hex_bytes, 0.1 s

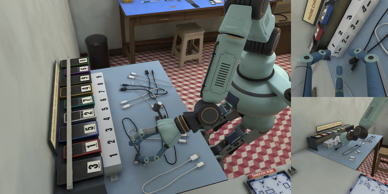R -26 603 432, -87 46 -19, 44 89 12, 52, tips 0 -33 146, 30 17 147, -30 17 146. Base. Camera 672, 0 66 75, 100 0 0

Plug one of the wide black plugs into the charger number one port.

7FC7CE7A08008008009D08007F47FC800800800800800800800800800
